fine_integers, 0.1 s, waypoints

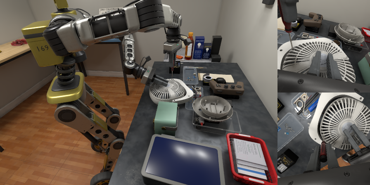R 512 -92 914, 1 0 -100, -79 -61 -1, 14. L 449 -152 843, 80 -46 -38, -49 -87 0, 16. Base. Camera 184 -796 1271, 15 81 -57, 97 -24 -8
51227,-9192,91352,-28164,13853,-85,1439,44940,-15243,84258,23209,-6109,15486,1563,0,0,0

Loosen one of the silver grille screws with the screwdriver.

51285,-9308,90834,-28353,13557,-10,50,44918,-15053,83379,23487,-6189,15183,1563,24,-47,-5
